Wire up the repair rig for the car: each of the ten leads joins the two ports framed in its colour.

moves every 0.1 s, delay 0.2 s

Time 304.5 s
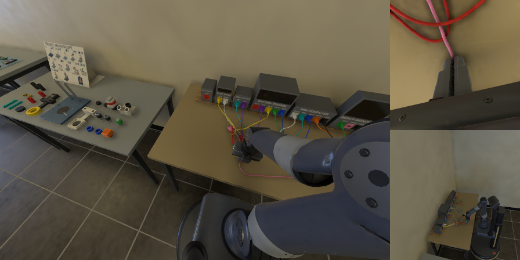C552 R555648318504599514595500470003e546527255

R500494500
hold
hold
hold
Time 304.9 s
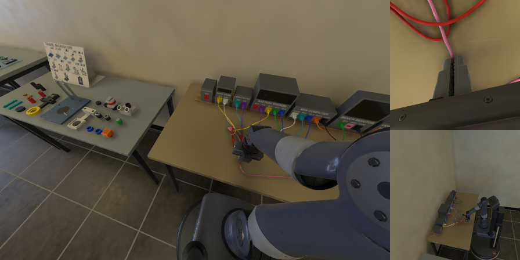C552 R555646318504599514595500470003e546526253

hold
R501500501
hold
hold
R500500500
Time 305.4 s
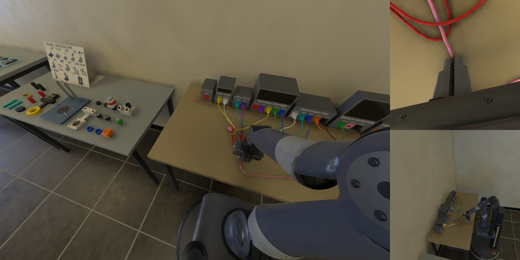C552 R555646318504599514595500470003e546526254

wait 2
R501499496501498500500
R501499492501496500500
R501499488501493500500
R501499484500489500500
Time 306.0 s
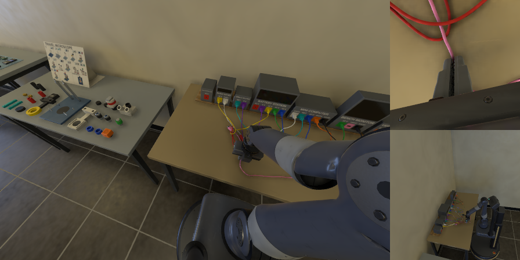C552 R555646317504599515596500472003e546526251

R502499480500487500500
R503499478500485500500
R504500477499484500500
R505500477499483500500
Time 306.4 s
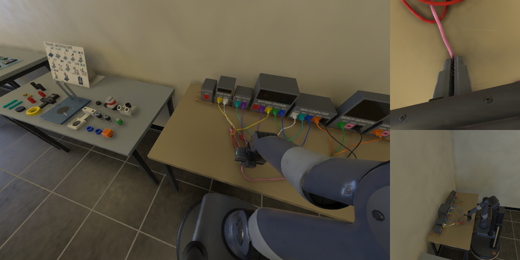C552 R556646310502599516599500488003e545526243

R507499477500483500500
R509499478500483500500
R512500480499483500500
R514500482499483500500
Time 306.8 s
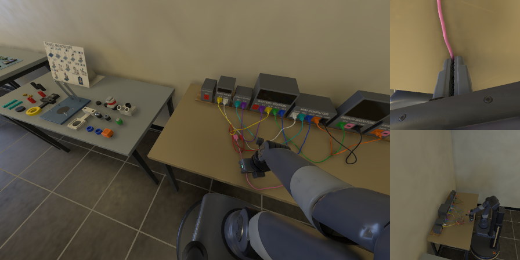C552 R558645299497599516599500517003e541527235

R517501483500484500500
R518501485500485500500
R520501487500485499500
R520501488500485499500
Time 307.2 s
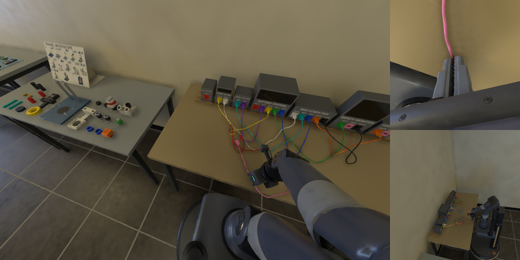C552 R565646292493599515592500540003e537527235

R519501490499487500500
R516500492499489500500
R512500494500492500500
R509500496500495499500
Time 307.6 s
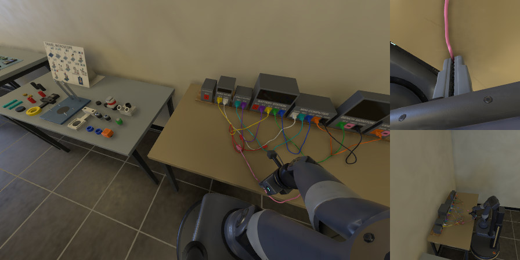C552 R572646288491599513583500555003e537527240

hold
hold
hold
hold
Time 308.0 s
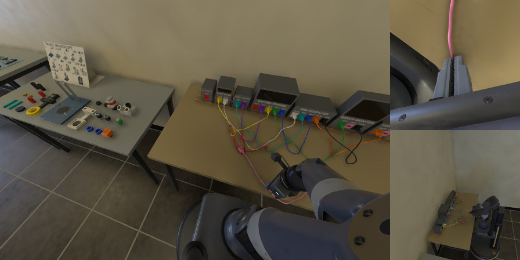C552 R575646286491599512580500561003e538527241

hold
hold
hold
hold
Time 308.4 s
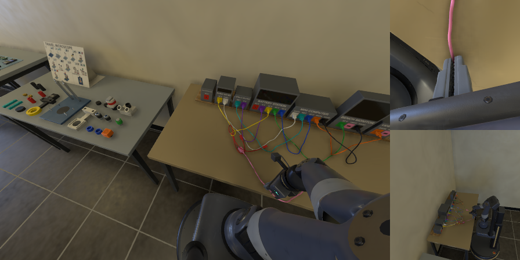C552 R575646286491599512580500561003e538527241

hold
hold
hold
hold
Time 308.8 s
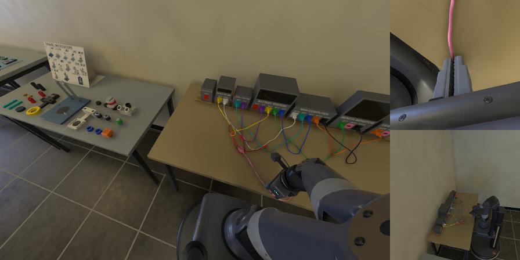C552 R575646286491599512580500561003e538527241

hold
hold
hold
hold
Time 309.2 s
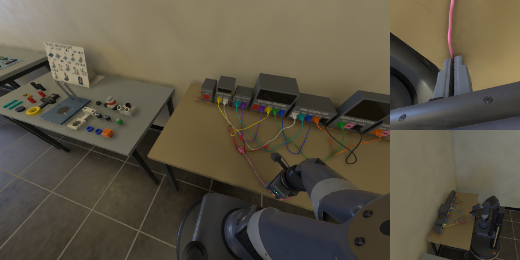C552 R575646286491599512580500561003e538527241

hold
hold
hold
hold
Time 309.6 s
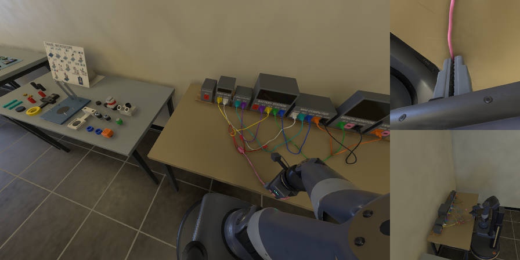C552 R575646286491599512580500561003e538527241

hold
R501503500
R501505500500500500517
R500504499
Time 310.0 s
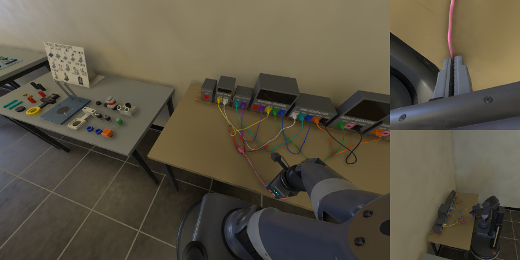C552 R575646286491599512580499561003e539527241

R500501499
hold
R501498501
R501490500500501501500
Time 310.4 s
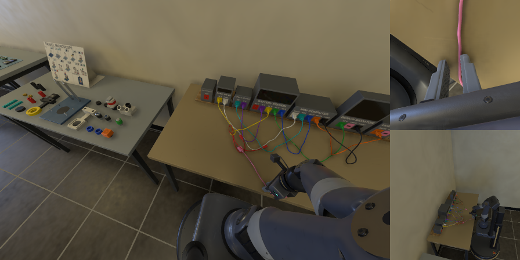C552 R575648286491599512580500560020e539526242

R501480500501502501500
R505472502502508501500
R511469506503515502514
R522470510505521503500
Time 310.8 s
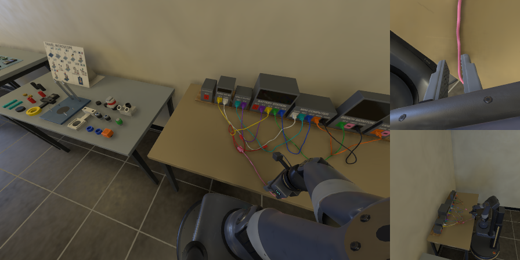C552 R576642286491599514581500558020e533528237

R532475513506525503500
R540483516507527503500
R543490517508528502500
R545496517508528501500
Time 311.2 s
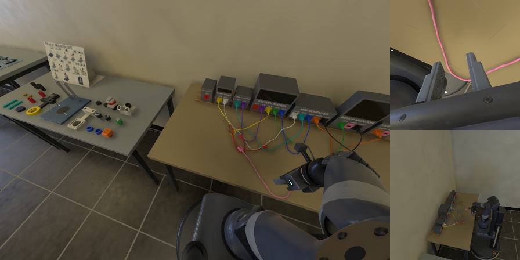C552 R587629291493597524596500529034e533527239

R545499517507527500500
R547500517508528499500
R547501516508528497500
R546503516507527496500
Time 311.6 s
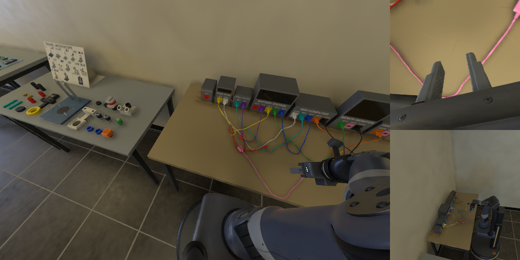C552 R606628298504593536599501487034e543526246

R544506516507526496500
R539512515506523496500
R532517513504518497500
R520518509502510498500
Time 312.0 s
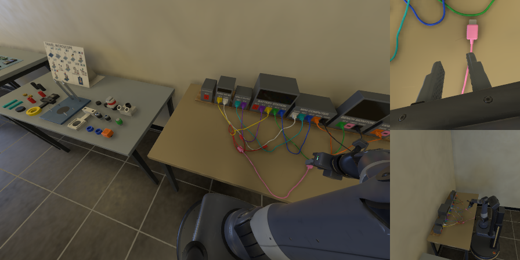C552 R626630305523588540586500449034e555527252

R509516505501504499500
R502509502
R500503501500500499500
hold
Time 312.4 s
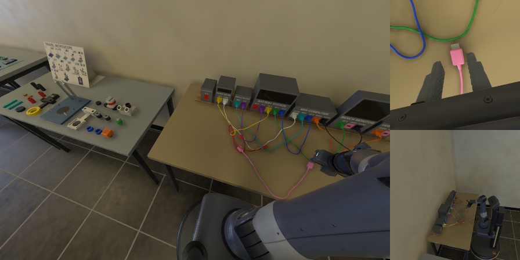C552 R634637308530587539578501438034e562528256

hold
hold
hold
R501504501504502497500
R501507502507504495500
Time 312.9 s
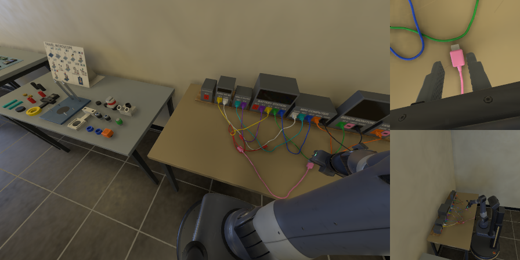C552 R634637308531587539578500438034e562528256

R501508502507504494500
R502507502507504494500
R502510501505503496500
R502513500
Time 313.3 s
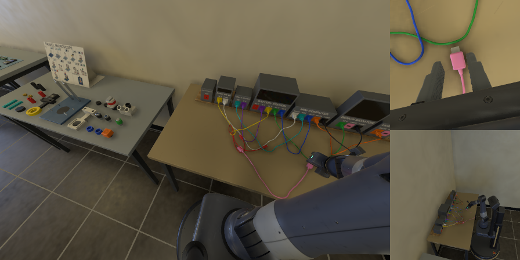C552 R634640309539580545575500434034e564529257

R501513500
R500510500
R499506500
R500503500
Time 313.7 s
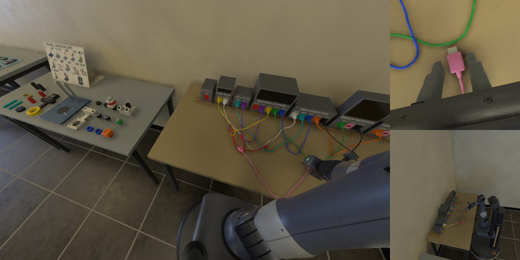C552 R635646310542578547574501433034e569530260

R500501500
hold
hold
R500500500500500500466
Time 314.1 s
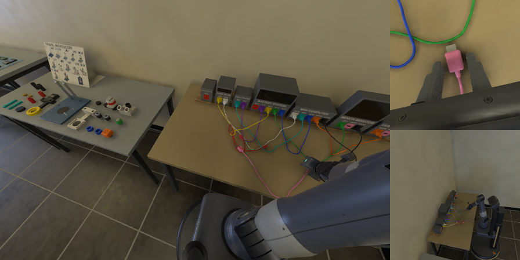C552 R635647310542578547574500433034e570531260

hold
hold
hold
hold
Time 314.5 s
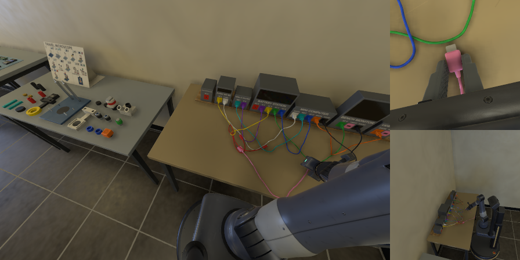C552 R635647310542578547574500433020e570531260

hold
R500498500
R500492500
R500486500
R500479501
R500478500
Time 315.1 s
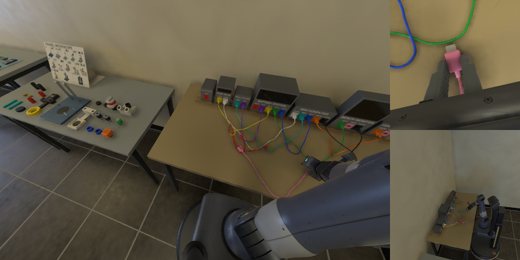C552 R635644310542578547574501433020e567530259

R500486499
R500495500
hold
hold
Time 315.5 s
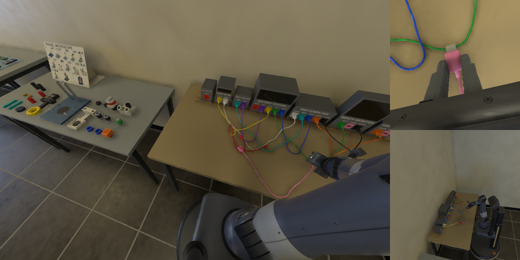C552 R635637310542578547574500433020e562528256

R500492499500501499500
R501482499
R501469498500502499500
R501458497500503500500
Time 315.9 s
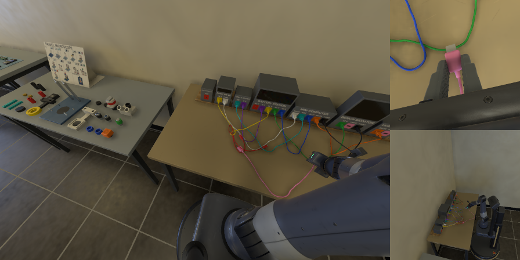C552 R635635310543578546573500432020e559528255

R502448495500504500500
R503444492500505500500
R504442488501506500500
R506442486501506499500
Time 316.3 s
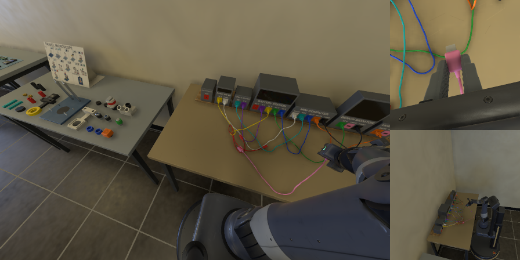C552 R635616308545578544570500429020e544526247

R508442484502506497500
R509443482503506496500
R509450481503506496500
R509457481503505497500
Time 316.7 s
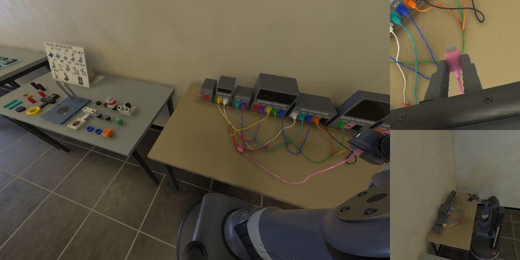C552 R638590301551575542564500423020e533527242

R508467484502504498500
R506479489501502498500
R504490495
hold
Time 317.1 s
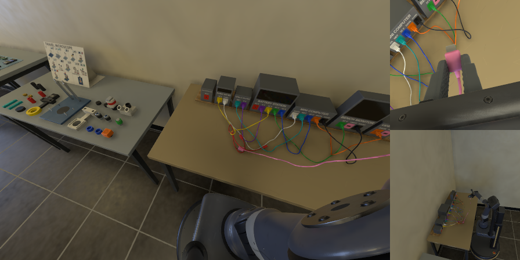C552 R641573294557571541558500419020e529528241

hold
hold
R500500500
B500499500
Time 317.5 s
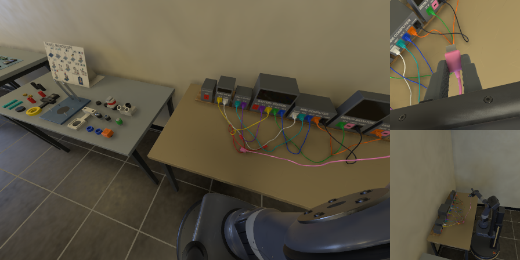C552 R641572293557571541558500419020e529528241

B500493500
B500481500
B501467500
B501455500
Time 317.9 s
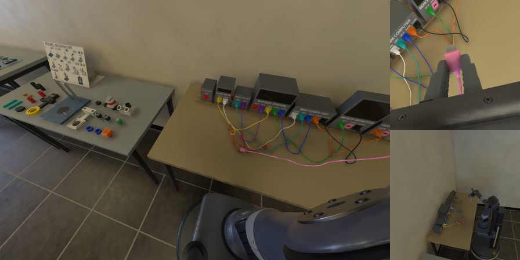C552 R641571293558571541558500419020e531528241

B501447500
B501441500
B501439500
B501439500
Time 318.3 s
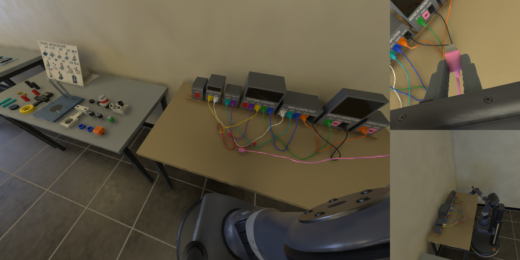C552 R641572293557571541558500419020e532528241

B501444500
B501451500
B501460500
B501472500
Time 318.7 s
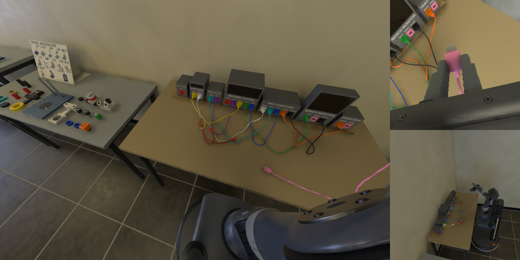C552 R641572293557571541558500419020e531528241

B500486500
hold
hold
hold
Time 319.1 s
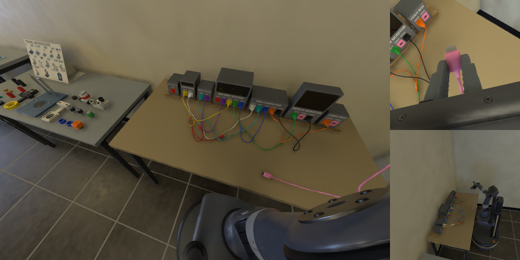C552 R641572293557571541558500419020e528528242

hold
hold
hold
R500500501
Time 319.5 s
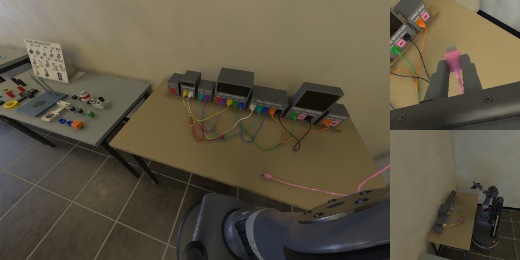C552 R641572293557571541558500419020e528528241

R501504506
R502510512500499500500
R502518521500497501500
R503523529499495502500
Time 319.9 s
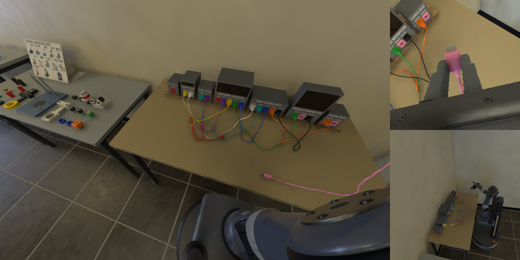C552 R642575297557571542559500419020e530528241

R503530536498491503500
R503534541497488504500
R504536544496487504500
R504535544497488503500
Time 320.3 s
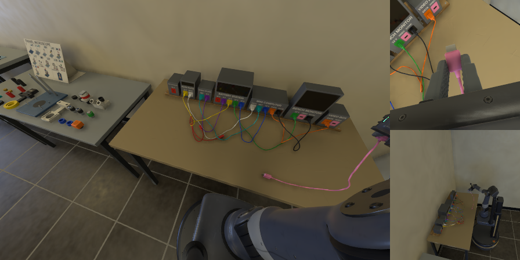C552 R643588313547575546570500428020e542526245

R503537544497488503500
R503535542496487503500
R503536543496487503500
R503536543496487503500
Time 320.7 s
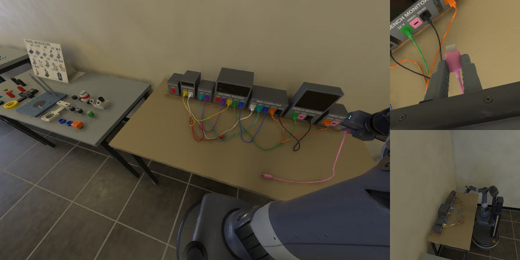C552 R645602330536580549581500441020e558528256

R503536543496487503500
R504536542496488503500
R504536541496488502500
R504536540496488501500
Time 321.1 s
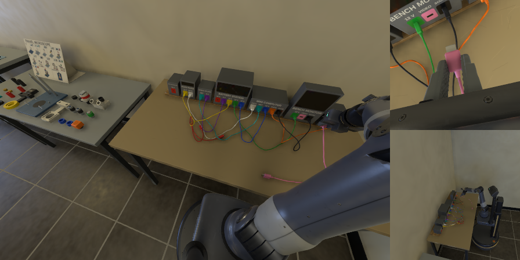C552 R647620351521585548591500459020e574534271

R505533534497491501500
R505529528499495501500
R505520521500498500500
R504511514
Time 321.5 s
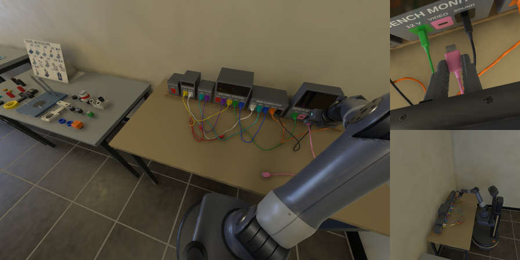C552 R649633364515587547595500470020e585545285

R502504507
hold
hold
hold
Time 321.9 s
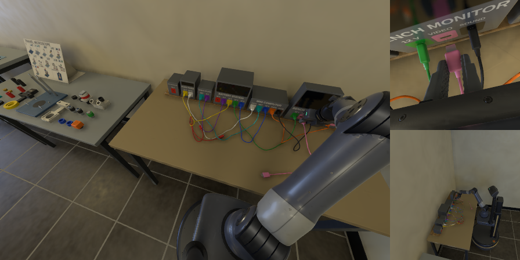C552 R650636368515587547595500470020e587548288

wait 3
R499499499
hold
R499499499
hold
